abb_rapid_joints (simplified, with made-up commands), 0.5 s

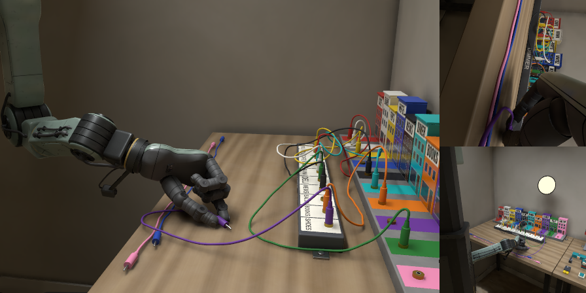R joints 75 -12 113 48 -51 -118, 319 -444 14, 19 -83 -53, 98 18 8, 0, tips 19 45 148, 21 69 151, 8 53 86, -13 48 76. Torso joints 541. Base. Camera 12 -1022 330, 46 84 -28, 88 -48 -1
MoveAbsJ [75.3,-11.6,113.4,48.4,-50.7,-118.1], v10, fine, tool0;
g_MoveTo 0.0;
Set_thumb [18.6,44.6,147.8];
Set_index [21.3,69.4,151.1];
Set_middle [7.7,52.6,85.8];
Set_ring [-13.4,48.2,75.6];
Set_torso [540.9];
Set_base [0.0,0.0,0.0];

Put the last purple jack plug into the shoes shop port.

MoveAbsJ [71.8,-6.4,121.4,34.4,-57.2,-85.9], v150, fine, tool0;
Set_thumb [19.7,50.7,146.0];
Set_index [23.0,58.9,147.9];
Set_middle [7.7,52.7,78.6];
Set_ring [-13.4,49.5,69.7];
